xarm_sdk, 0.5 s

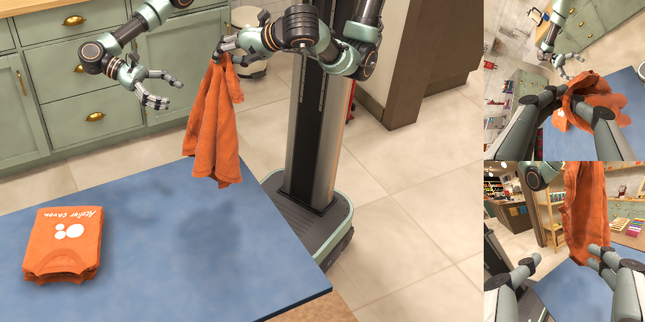R 499 -119 280, -32 91 -26, 94 33 0, 70, tips 0 -44 146, 12 43 147, -12 43 146. L 501 69 471, 11 -81 -58, -56 43 -71, 0, tips 0 6 146, 12 -2 146, -12 -6 147. Base. Camera 1324 780 1162, -57 -45 -68, -63 78 1
right.set_servo_cartesian([499.4, -119.4, 280.4, -180.0, -74.7, 109.5])
right.set_gripper_position(472)
right.move_thumb(0.0, -44.3, 145.9)
right.move_index(11.5, 43.0, 146.7)
right.move_middle(-11.5, 42.6, 146.1)
left.set_servo_cartesian([501.3, 69.2, 471.0, -129.1, -24.1, -153.7])
left.set_gripper_position(0)
left.move_thumb(0.0, 5.8, 145.7)
left.move_index(11.5, -1.7, 146.4)
left.move_middle(-11.5, -6.1, 147.0)
base.move(0.0, 0.0, 0.0)

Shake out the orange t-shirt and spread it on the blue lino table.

right.set_servo_cartesian([499.4, -119.5, 280.4, -179.9, -74.7, 109.4])
right.set_gripper_position(469)
right.move_thumb(0.0, -44.1, 145.9)
right.move_index(11.5, 43.2, 146.7)
right.move_middle(-11.5, 42.4, 145.8)
left.set_servo_cartesian([501.2, 69.3, 471.2, -129.1, -24.0, -153.8])
left.move_thumb(0.0, -24.0, 126.3)
left.move_index(11.5, 20.5, 133.0)
left.move_middle(-11.5, 18.1, 133.2)
base.move(0.0, -0.1, 0.0)
